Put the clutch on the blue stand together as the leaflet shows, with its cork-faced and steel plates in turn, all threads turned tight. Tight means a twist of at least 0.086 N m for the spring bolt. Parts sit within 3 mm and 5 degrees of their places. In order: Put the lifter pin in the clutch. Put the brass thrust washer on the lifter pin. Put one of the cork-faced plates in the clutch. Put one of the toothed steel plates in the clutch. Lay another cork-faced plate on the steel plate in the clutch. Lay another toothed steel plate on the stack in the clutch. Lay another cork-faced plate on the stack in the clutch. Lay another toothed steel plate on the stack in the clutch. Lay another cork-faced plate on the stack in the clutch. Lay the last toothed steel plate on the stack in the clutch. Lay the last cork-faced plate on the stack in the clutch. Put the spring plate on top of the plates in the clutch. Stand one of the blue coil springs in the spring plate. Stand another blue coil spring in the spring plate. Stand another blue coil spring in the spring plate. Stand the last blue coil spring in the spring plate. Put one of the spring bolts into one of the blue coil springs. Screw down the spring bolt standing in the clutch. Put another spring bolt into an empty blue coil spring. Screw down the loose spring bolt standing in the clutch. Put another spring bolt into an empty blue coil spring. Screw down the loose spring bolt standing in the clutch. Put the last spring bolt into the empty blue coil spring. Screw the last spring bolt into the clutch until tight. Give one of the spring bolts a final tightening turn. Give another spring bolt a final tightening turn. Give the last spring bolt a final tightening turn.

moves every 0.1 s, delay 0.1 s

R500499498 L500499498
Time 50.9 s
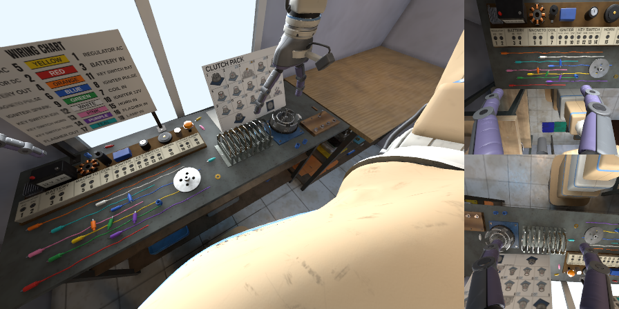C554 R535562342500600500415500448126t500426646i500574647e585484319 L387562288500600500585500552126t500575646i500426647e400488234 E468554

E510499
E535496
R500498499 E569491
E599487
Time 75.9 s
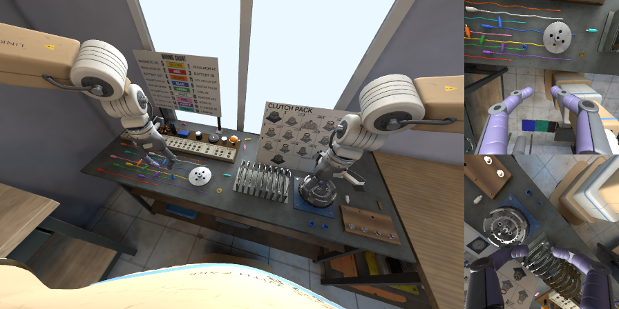C549 R569610311500600500413500451034t500474631i500524631e610519283 L445601327500600500599500486028t500523646i500478647e403507301 E508549

B486559551
B487556548
B488553545
B490548541
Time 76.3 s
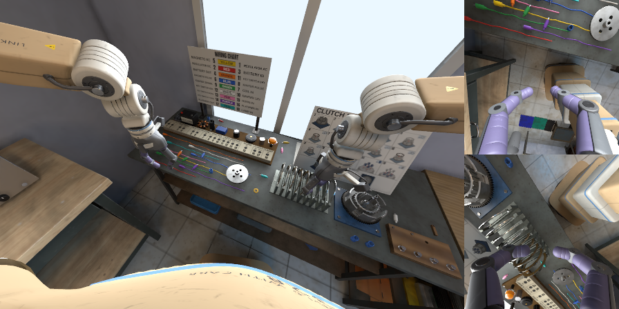C549 R569610311500600500413500451034t500475630i500525631e610519283 L446602327500600500599500486028t500523646i500478647e404507301 E508549

B492539534
B494529525
B496518515
hold
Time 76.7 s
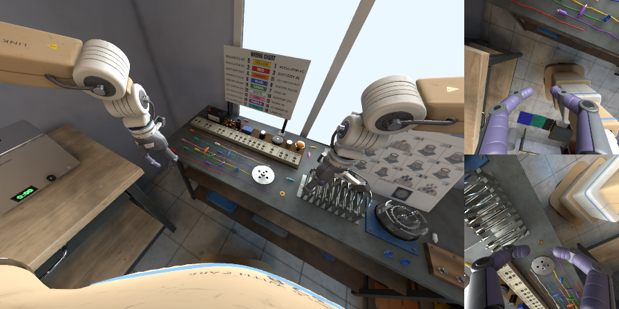C549 R570610311500600500413500451034t500475630i500525631e612519283 L447602327500600500599500486028t500523646i500478647e406507302 E508549

hold
hold
hold
hold
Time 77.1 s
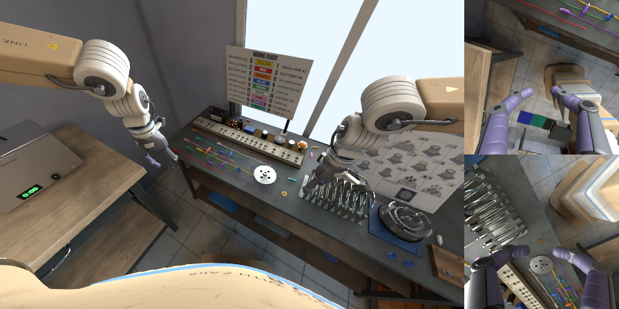C549 R569610311500600500413500451034t500475630i500525631e609519283 L445601327500600500599500486028t500523646i500478647e403507302 E508549

hold
hold
hold
R498507506
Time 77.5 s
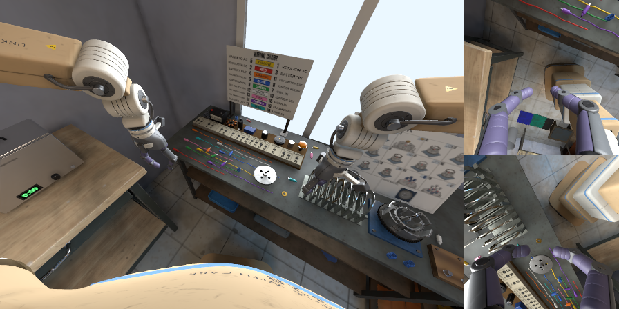C549 R569610311500600500413500451034t500475630i500525631e610519283 L445602327500600500599500486028t500523646i500478647e404507302 E508549

R494516514
R491526523
R488533530
R489537530
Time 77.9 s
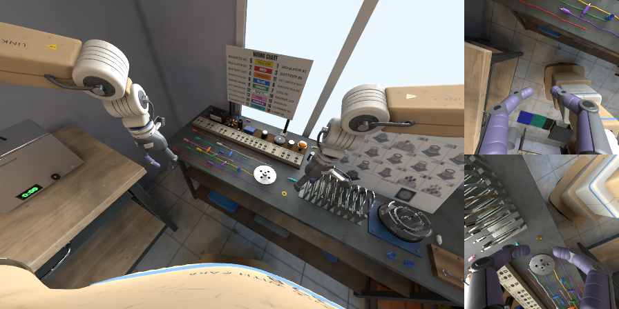C549 R565621321500600499413500451034t500475630i500525631e601526289 L445602327500600500599500486028t500523646i500478647e404507302 E508549

R490538525
R494541517
R496543510
R499535504
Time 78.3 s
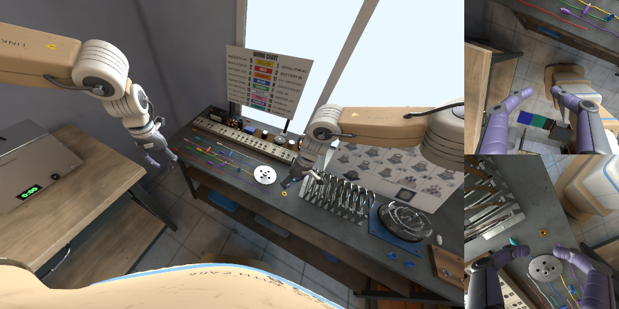C549 R562639329500600499413499451034t500475630i500525631e591539293 L446602327500600500599500486028t500523646i500478647e404507302 E508549

R500523500
R500510498
R501502498
hold
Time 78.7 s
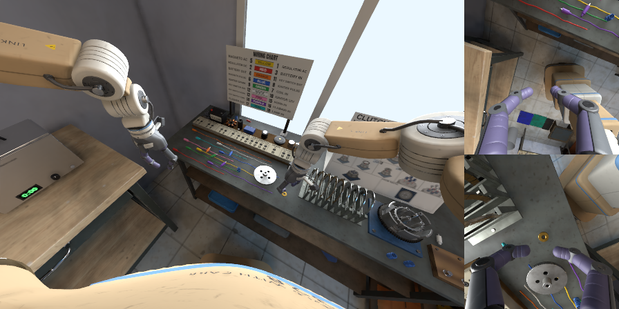C549 R562645330500600500413500451034t500475630i500525631e589544293 L446602327500600500599500486028t500523646i500478647e404507302 E508549

hold
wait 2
R500499499
hold
hold
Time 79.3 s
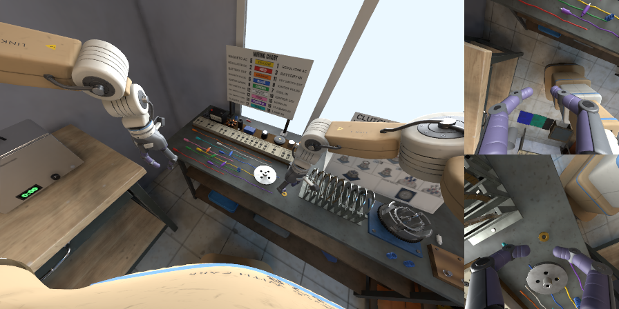C549 R562645330500600500413500451034t500475630i500525631e589544293 L446602327500600500599500486028t500523646i500478647e404507302 E508549

hold
R498509498
R497519498
R498520498
R499518498
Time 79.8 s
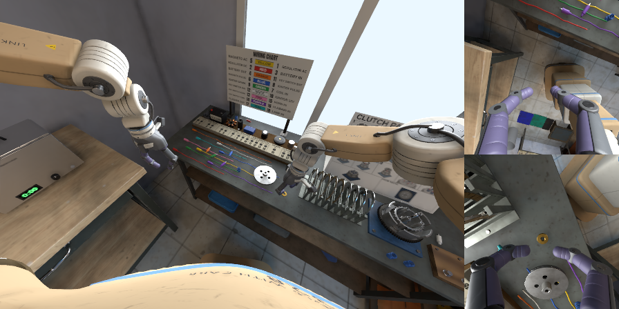C549 R561651329500600500413500451034t500475630i500525631e586549293 L446602327500600500599500486028t500523646i500478647e404507302 E508549

R500515498
R500512498t500504500i500495500
R501507498
Rt500504500i500495500
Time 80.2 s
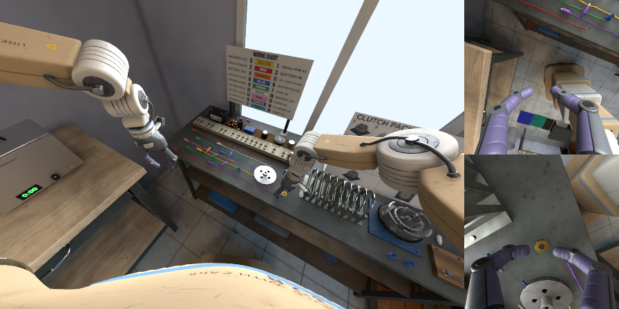C549 R561657329500600500413500451030t500476630i500523631e584553292 L446602327500600500599500486028t500523646i500478647e404507302 E508549

Rt500503500i500495500
Ri500495500
Rt500503500i500495500
Rt500503500i500495500
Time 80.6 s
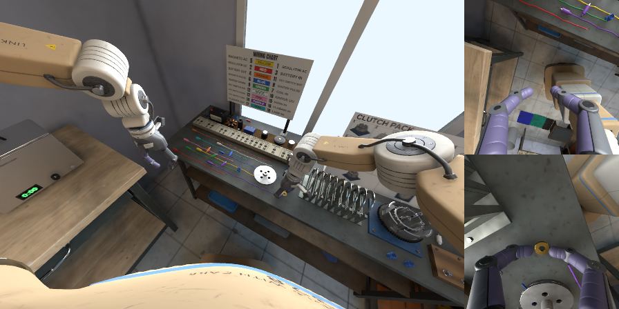C549 R561658329500600500413500451020t500480630i500517631e584553292 L446602327500600500599500486028t500523646i500478647e404507302 E508549

Rt500504500i500495500
Rt500504500i500495500
Rt500500499i500498499
Rt500502497i500495496
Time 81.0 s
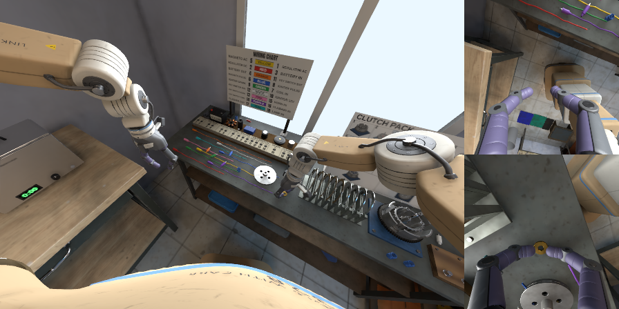C549 R561657329500600500413500451015t500483631i500515632e584553293 L446602327500600500599500486028t500523646i500478647e404507302 E508549

hold
Rt500504498i500494497
R500496499i500494498
R500493498
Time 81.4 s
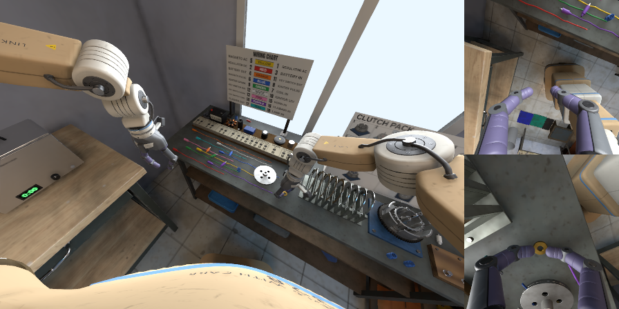C549 R561657329500600500413500451015t500482630i500514630e584553292 L446602327500600500599500486028t500523646i500478647e404507302 E508549

R501491498
R501489499
R500481499e503486502
R500471498e506478503
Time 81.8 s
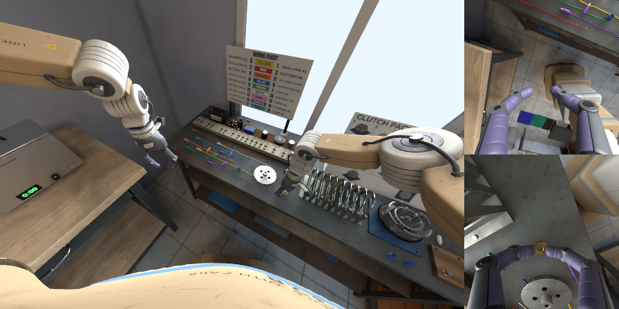C549 R561654329500600500413500451015t500482630i500514631e585551293 L446602327500600500599500486028t500523646i500478647e404507302 E508549

R501456498e510469502
R502444498
R504442497
R510444495
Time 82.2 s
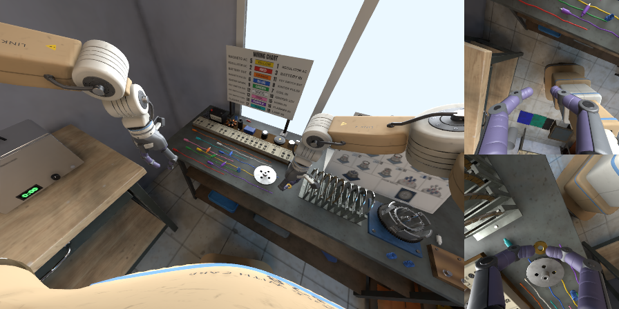C549 R561635329500600501413500451015t500482630i500514631e593534293 L446602327500600500599500486028t500523646i500478647e404508302 E508549

R522452491
R533464488499499500500
R536476486499496500500
R536485486499493500500
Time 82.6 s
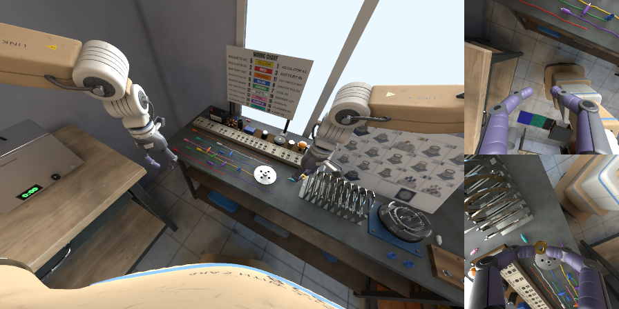C549 R571616326500600501414500450015t500482630i500514631e606524287 L446602327500600500599500486028t500523646i500478647e404508302 E508549

R538492486499492500500e526491483
R542496485499491500500e527494481
R546499483500491500500e529498478
R550501482500492500500e528498476
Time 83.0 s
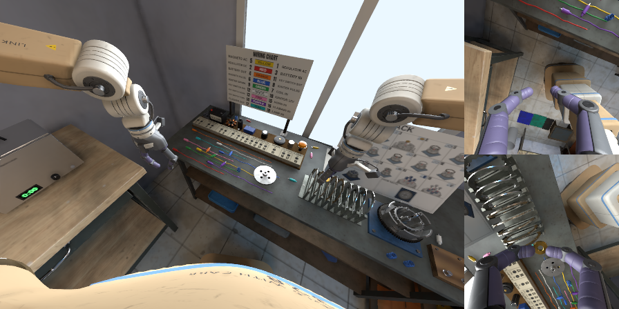C549 R588614320499600500421500439015t500482630i500514631e619521278 L445602327500600500599500486028t500523646i500478647e404507302 E508549

R554504480500491500500e527500474
R556506479500491499500e527504472
R557506479500491499500e526508471
R558506479500491499500e524513471
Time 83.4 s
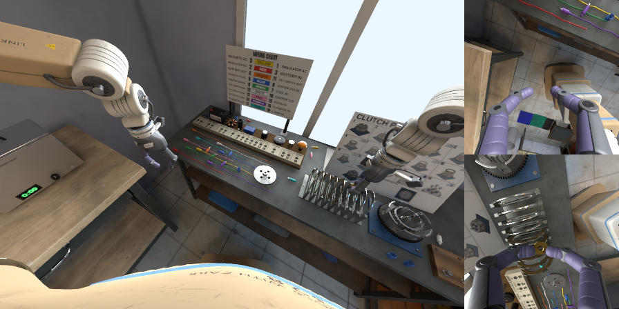C549 R611616312499600500429500429015t500482630i500514631e631522265 L445601327500600500599500486028t500523646i500478647e404507302 E508549

R558507479500491499500e520512473
R557507479500491499500e515511477
R556506480500491499500e511512482
R556506480500491499500e508512486
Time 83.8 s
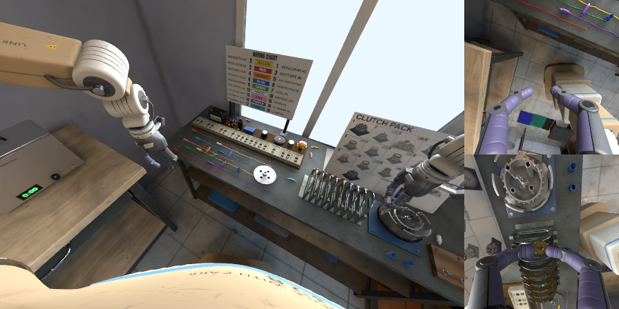C549 R637620304499600500439500421015t500482630i500514631e638527253 L445602328500600500599500486028t500523646i500478647e403507302 E508549

R552506481500492499500e506511490
R544507484500493499500
R527512490500495499500
R511514496
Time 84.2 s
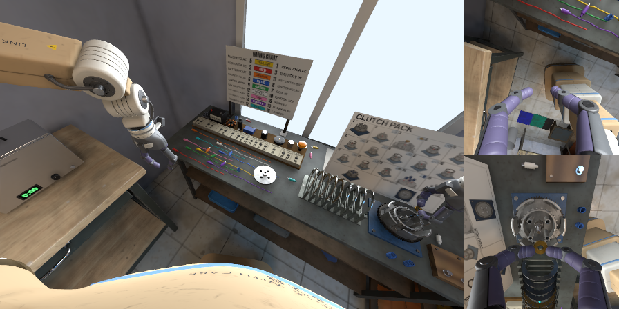C549 R657623297499600500448499414015t500482630i500514631e640531251 L445601328500600500599500486028t500523646i500478647e403507302 E508549

R502509498
hold
Rt500503499i500493496
hold
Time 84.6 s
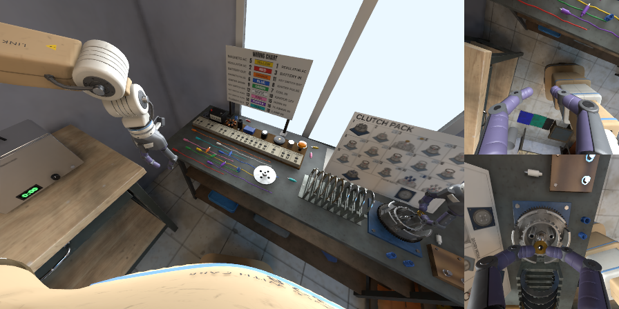C549 R659627296500600500449500414015t500482630i500514631e640533251 L445602328500600500599500486028t500523646i500478647e403507302 E508549

hold
hold
R497498500
hold
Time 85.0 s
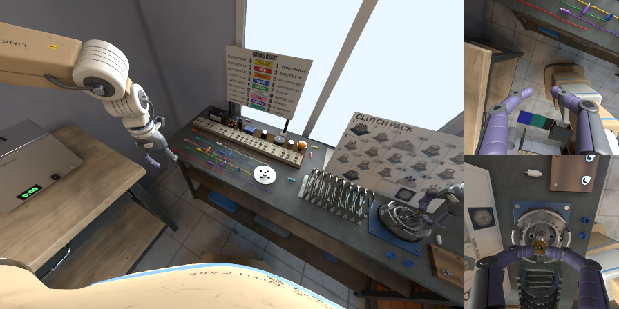C549 R659627296500600500449500414015t500481631i500513630e640533251 L445601328500600500599500486028t500523646i500478647e403507302 E508549

hold
R498498499
hold
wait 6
R497498499500500498500
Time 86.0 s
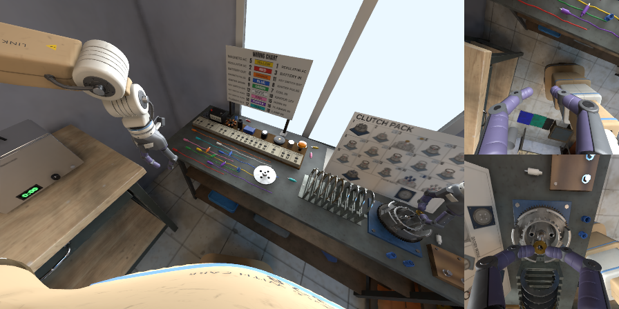C549 R659627297500600500449500414015t500481631i500513630e640533251 L445601328500600500599500486028t500523646i500478647e403507302 E508549

R495498499500500497500
R496500499t500504498i500495498
R497503499499500499500
R498507499
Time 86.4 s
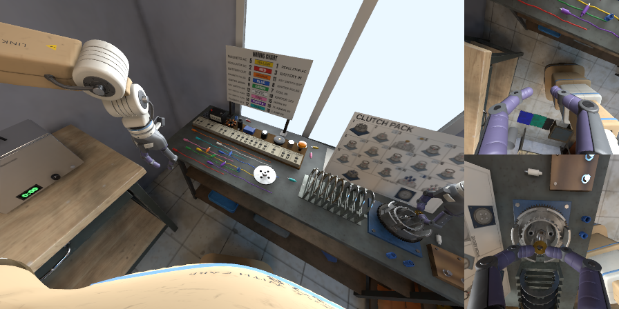C549 R658628297502600500449501414015t500481631i500513630e640533251 L445601328500600500599500486028t500523646i500478647e403507302 E508549

R499510499500500500500
R499512499
R498512499
R498512499
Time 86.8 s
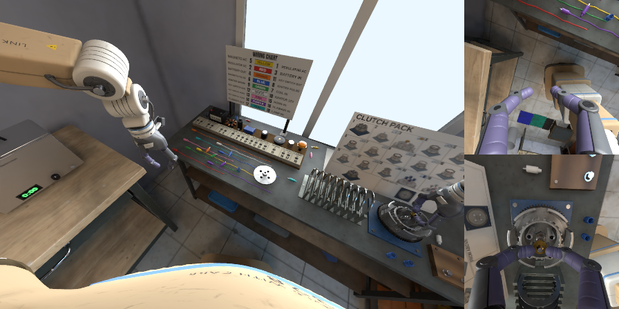C549 R658633297502600499449500414015t500482631i500513631e639536253 L445601328500600500599500486028t500523646i500478647e403507302 E508549

R499511499
hold
R499500499
hold
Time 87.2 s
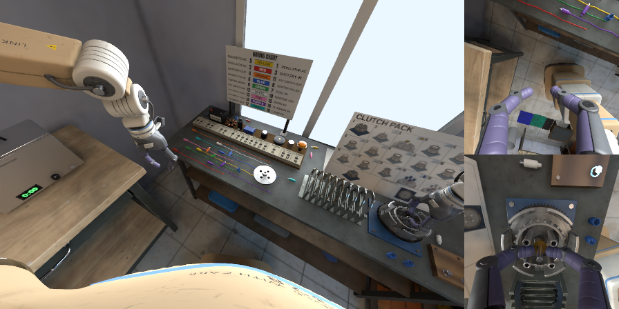C549 R658637297502600499449500414015t500482631i500513631e639538254 L445601328500600500599500486028t500523646i500478647e403507302 E508549

hold
Ri500496498
Rt500501499i500499499
Rt500499500i500501500
Rt500496500i500503500
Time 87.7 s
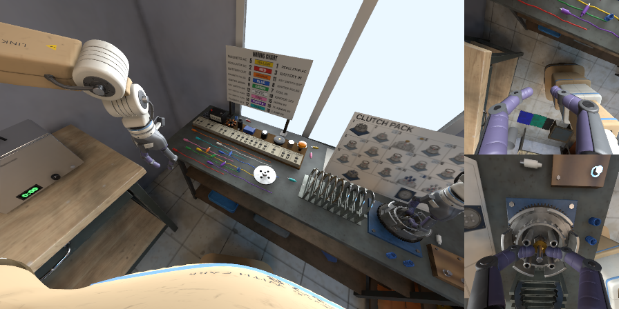C549 R658637297502600499449501414015t500482631i500513631e639538254 L445601328500600500599500486028t500523646i500478647e403507302 E508549

Rt500494500i500509500
Rt500496500i500508500
hold
hold
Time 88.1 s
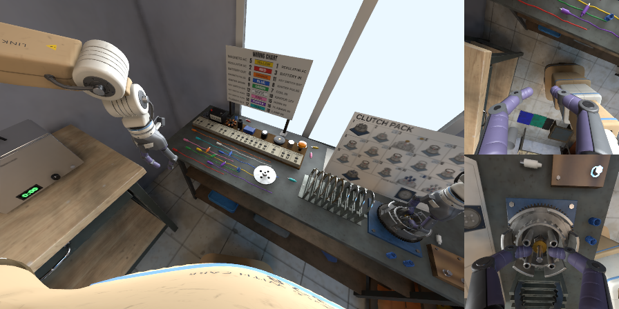C549 R658637297502600499449501414027t500477630i500520630e639538254 L445601328500600500599500486028t500523646i500478647e403507302 E508549

hold
hold
R499496499t500501499
R499488499
R498478499
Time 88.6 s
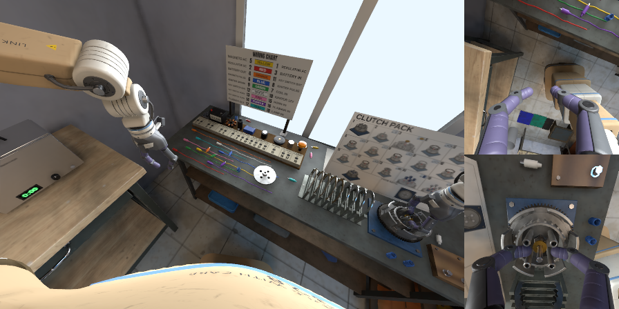C549 R658636297503600499449500414028t500477630i500522630e639537253 L445601328500600500599500486028t500523646i500478647e403507302 E508549

R498468499
R499464499
R499469498
R498477499
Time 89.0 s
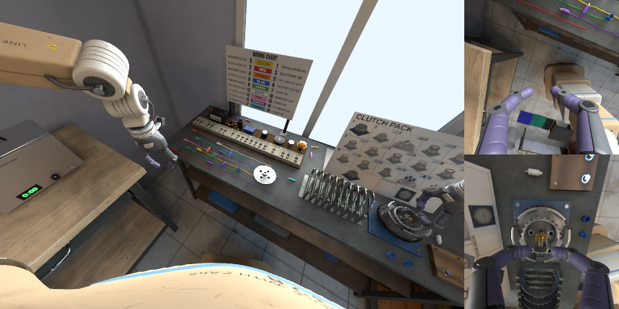C549 R658624297503600500449501414028t500477630i500522630e640531249 L445601328500600500599500486028t500523646i500478647e403507302 E508549

R499487499
R499494499
hold
hold
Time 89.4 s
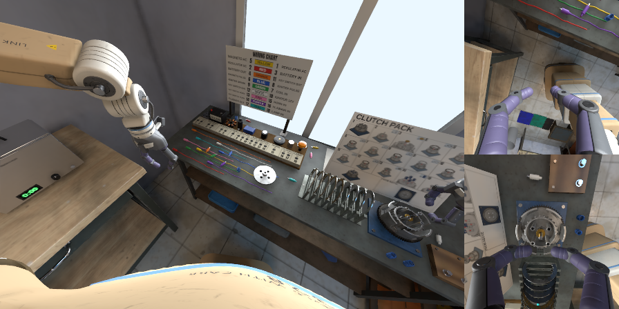C549 R658620297502600499449501414028t500477630i500522630e640530249 L445601328500600500599500486028t500523646i500478647e403507302 E508549

Rt500498502i500502502
Rt500488511i500513511
Rt500470517i500532517
Rt500458514i500540514
Rt500466506i500535506
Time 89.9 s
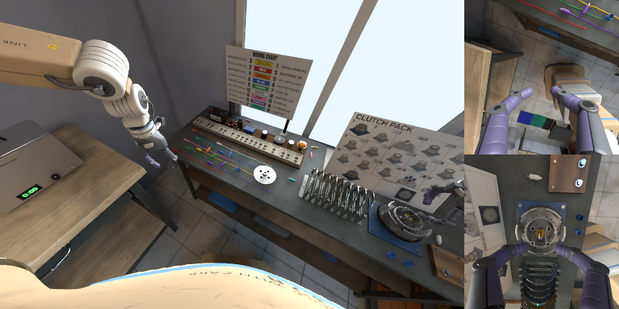C549 R658620297502600499449501414068t500457644i500542645e640530249 L445601328500600500599500486028t500523646i500478647e403507302 E508549

Rt500477499i500524499
Rt500489498
Ri500506499
hold
